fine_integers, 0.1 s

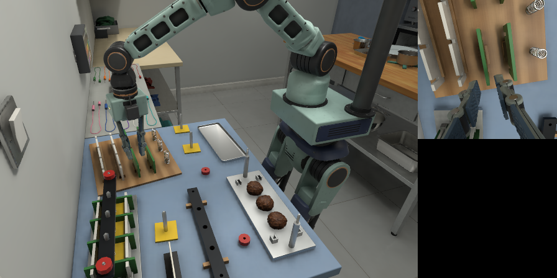R 617 25 106, 0 -1 -100, -98 -22 0, 26. Base. Camera 615 760 586, -25 -81 -53, -96 30 1
61720,2530,10571,24412,-19621,76,2618,0,0,0

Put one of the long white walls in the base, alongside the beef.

64818,-742,10570,23861,-20348,171,2620,-7,6,-1
